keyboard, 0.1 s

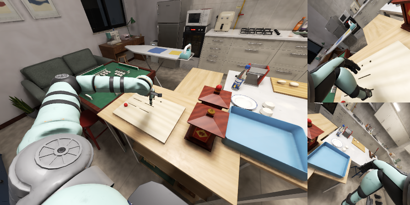R 449 183 17, 0 100 0, 83 1 56, 81, tips 13 -10 103, 18 89 104, 3 90 105. L -36 434 483, 0 100 0, -16 0 -99, 56, tips 13 -5 104, 17 -74 105, 3 -73 105. Base. Head 33 38. Camera 610, -4 68 73, 100 6 0

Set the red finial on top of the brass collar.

L> a20 f6 w10 q2
